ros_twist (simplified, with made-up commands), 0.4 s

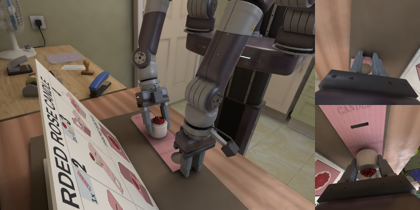R 468 -29 53, 14 48 -87, -96 27 -1, 57. L 511 136 29, -1 0 -100, 96 -26 -1, 28. Base. Camera 849 313 434, -64 -58 -51, -70 72 5

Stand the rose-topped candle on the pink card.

right_twist: {linear: {x: -0.004, y: 0.004, z: -0.018}, angular: {x: 0.00, y: 0.00, z: 0.00}}
right_gripper: {position: 0.067}
left_twist: {linear: {x: 0.000, y: 0.000, z: 0.000}, angular: {x: 0.00, y: 0.00, z: 0.00}}
left_gripper: {position: 0.025}
cmd_vel: {linear: {x: 0.000, y: 0.000}, angular: {z: 0.000}}
